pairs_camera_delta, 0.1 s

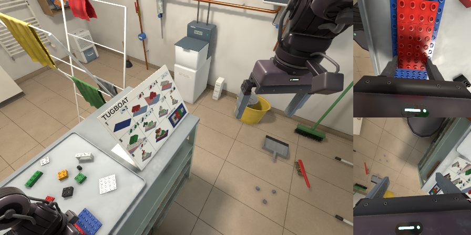R 204 -13 383, 0 66 75, -100 3 -3, 110. L -340 388 553, 0 66 75, -83 -42 37, 62. Base. Camera 701, 0 -66 -75

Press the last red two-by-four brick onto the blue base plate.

R: position x=+0 y=+0 z=+0 | L: position x=+0 y=+0 z=+2 grip=+13 | base forward=+0 left=+0 turn_left=+0.0
